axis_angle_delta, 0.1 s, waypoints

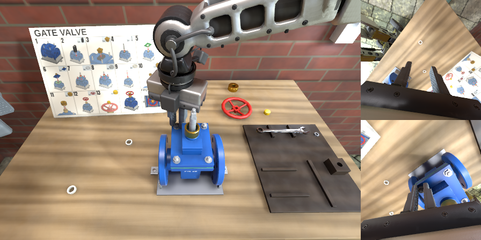R 394 7 157, 0 0 -100, -38 -92 0, 13. L 301 284 274, 0 0 -100, 87 50 0, 43. Base. Head 0 49. Camera 118 0 476, 66 0 -75, 0 -100 0

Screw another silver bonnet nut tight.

right position: 0.0 0.0 -0.2; rotation: -0.42 0.00 -0.91 0.3; gripper: 0.7
left position: 0.0 0.0 0.0
base: 0.0 0.0 0.0
head: -0.4 -0.1
